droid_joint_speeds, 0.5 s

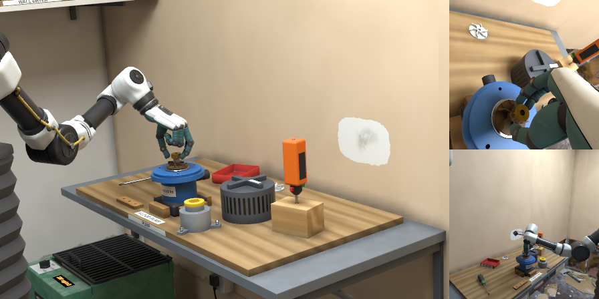R joints 37 -5 70 -40 -96 70, 567 -292 175, 0 1 -100, 25 -97 -1, 28, tips 15 25 124, 24 68 125, 6 67 125, -10 40 66, -21 39 59. Torso joints 449. Base. Camera -1123 -1270 640, 87 43 -23, 43 -90 -7

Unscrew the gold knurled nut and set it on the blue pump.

[0.18, 0.00, -0.32, -0.02, -0.20, 0.52, 0.81, 0.000, 0.007, 0.002, 0.000, -0.011, 0.001, 0.000, 0.004, 0.001, 0.000, 0.000, 0.000, 0.000, 0.000, 0.000, 0.000, 0.000, 0.000, 0.000]
